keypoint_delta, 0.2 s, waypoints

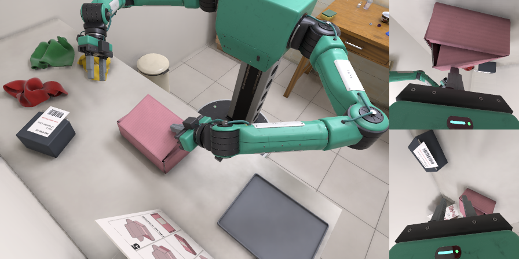R -299 580 658, 5 64 -77, 45 67 59, 40. L -22 613 473, -63 53 57, -67 0 -74, 0. Base. Camera 737, 5 79 61, 100 -6 0

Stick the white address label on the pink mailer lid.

R465514476473490499457501496 L501517501499500499499500499 B500500500
